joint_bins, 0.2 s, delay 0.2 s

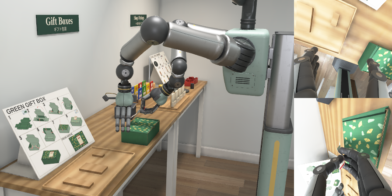R joints 105 -6 -121 113 -76 -39 31, 525 32 928, 71 2 -70, -70 -3 -71, 0, tips 0 -7 144, 23 0 144, 0 6 147, -23 1 144. L joints 113 39 -128 102 -65 12 -103, 534 260 926, 0 2 -100, 30 -95 -2, 126, tips 0 74 145, 23 -72 147, 0 -72 146, -23 -72 147. Torso joints 738. Base. Camera -15 1545 1408, 32 -91 -25, -94 -33 2

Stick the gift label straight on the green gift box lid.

122 124 124 126 127 123 132 0 128 128 128 128 128 128 128 128 128 128 128 128 123 118 133 124 129 128 136 255 128 128 128 128 128 128 128 128 128 128 128 128 128 128 128 128
